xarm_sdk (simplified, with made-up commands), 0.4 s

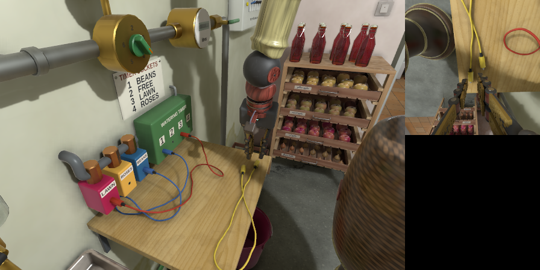R 438 -9 64, 4 -23 -97, 99 16 0, 22. Camera 264 543 464, 48 -71 -52, -84 -55 -3
arm.set_servo_cartesian([438.3, -8.7, 64.0, -179.9, 13.4, 99.4])
arm.set_gripper_position(139)

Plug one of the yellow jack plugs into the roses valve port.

arm.set_servo_cartesian([435.2, -9.2, 42.8, -180.1, 13.0, 97.4])
